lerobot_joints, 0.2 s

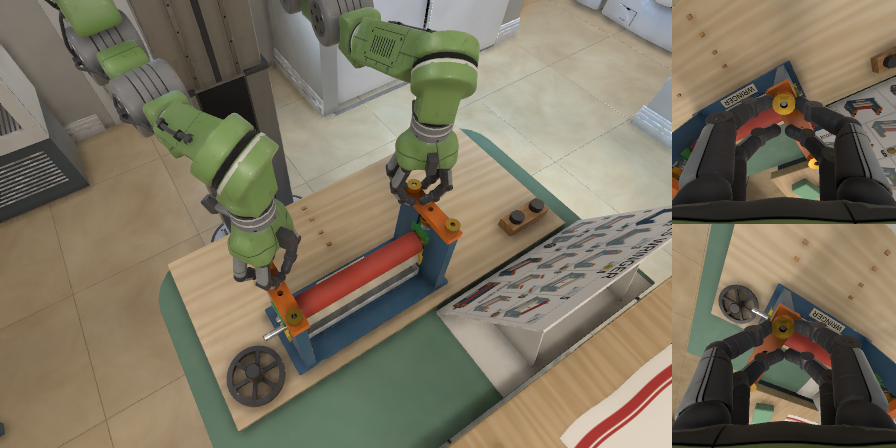R joints -9 0 77 39 114 155 1, 540 -127 231, 0 0 -100, -52 85 0, 19, tips 18 -18 146, 18 17 147, -18 7 143, -18 -7 143. L joints -5 -3 88 26 122 145 9, 539 155 231, -1 0 -100, 48 88 0, 20, tips 18 17 147, 18 -19 147, -18 -11 144, -18 9 144. Torso joints 829. Base. Camera 851 -181 800, -48 26 -83, 51 86 -3
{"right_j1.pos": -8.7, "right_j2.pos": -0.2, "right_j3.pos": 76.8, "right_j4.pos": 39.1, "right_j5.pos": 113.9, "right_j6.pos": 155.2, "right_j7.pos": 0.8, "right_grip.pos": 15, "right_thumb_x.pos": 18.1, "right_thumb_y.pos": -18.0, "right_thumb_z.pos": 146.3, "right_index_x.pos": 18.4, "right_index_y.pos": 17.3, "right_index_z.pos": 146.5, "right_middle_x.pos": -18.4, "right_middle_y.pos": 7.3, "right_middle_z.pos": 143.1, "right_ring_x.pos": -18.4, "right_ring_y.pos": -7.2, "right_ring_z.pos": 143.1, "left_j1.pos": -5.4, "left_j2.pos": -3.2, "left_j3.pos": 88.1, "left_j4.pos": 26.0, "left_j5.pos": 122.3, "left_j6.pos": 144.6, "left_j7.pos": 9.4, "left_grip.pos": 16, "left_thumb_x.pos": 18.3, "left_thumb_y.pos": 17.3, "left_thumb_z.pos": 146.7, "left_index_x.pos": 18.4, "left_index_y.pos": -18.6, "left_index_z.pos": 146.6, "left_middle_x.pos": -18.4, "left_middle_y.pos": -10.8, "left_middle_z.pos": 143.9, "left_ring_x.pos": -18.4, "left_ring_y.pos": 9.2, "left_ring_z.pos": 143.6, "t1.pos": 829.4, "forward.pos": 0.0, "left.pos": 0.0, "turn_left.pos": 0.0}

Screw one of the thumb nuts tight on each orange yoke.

{"right_j1.pos": -7.7, "right_j2.pos": 0.3, "right_j3.pos": 77.0, "right_j4.pos": 38.2, "right_j5.pos": 114.5, "right_j6.pos": 154.5, "right_j7.pos": 30.0, "right_grip.pos": 3, "right_thumb_x.pos": 18.2, "right_thumb_y.pos": -11.4, "right_thumb_z.pos": 144.0, "right_index_x.pos": 18.4, "right_index_y.pos": 8.8, "right_index_z.pos": 143.5, "right_middle_x.pos": -18.4, "right_middle_y.pos": 8.9, "right_middle_z.pos": 143.7, "right_ring_x.pos": -18.4, "right_ring_y.pos": -8.5, "right_ring_z.pos": 143.8, "left_j1.pos": -6.1, "left_j2.pos": -5.3, "left_j3.pos": 89.2, "left_j4.pos": 27.5, "left_j5.pos": 122.4, "left_j6.pos": 144.9, "left_j7.pos": -19.3, "left_grip.pos": 4, "left_thumb_x.pos": 18.3, "left_thumb_y.pos": 11.9, "left_thumb_z.pos": 144.6, "left_index_x.pos": 18.4, "left_index_y.pos": -10.8, "left_index_z.pos": 144.0, "left_middle_x.pos": -18.4, "left_middle_y.pos": -12.7, "left_middle_z.pos": 144.6, "left_ring_x.pos": -18.4, "left_ring_y.pos": 11.1, "left_ring_z.pos": 144.3, "t1.pos": 828.5, "forward.pos": 0.1, "left.pos": 0.1, "turn_left.pos": 0.0}
